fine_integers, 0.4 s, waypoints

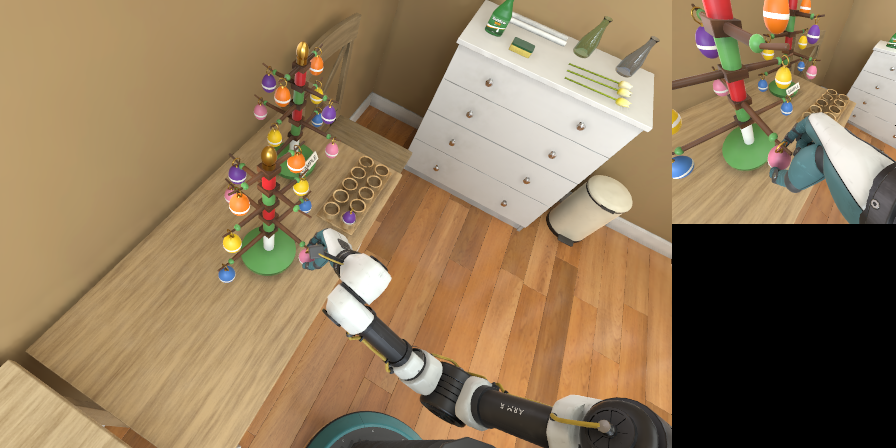R 544 -333 155, 46 19 -87, 37 -93 0, 21, tips 15 22 125, 15 71 126, 7 44 68, -10 41 61, -22 40 56. Base. Camera 411 20 904, 14 -52 -84, -86 -49 16
54388,-33280,15484,-28914,-5592,-7633,2104,1540,2171,12453,1512,7133,12560,661,4417,6842,-985,4105,6129,-2170,4039,5555,0,0,0

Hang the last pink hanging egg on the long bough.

54571,-33318,14973,-28918,-5587,-7660,604,1576,2543,12374,1575,6762,12431,661,4375,6876,-993,4076,6187,-2144,4038,5549,5,17,1
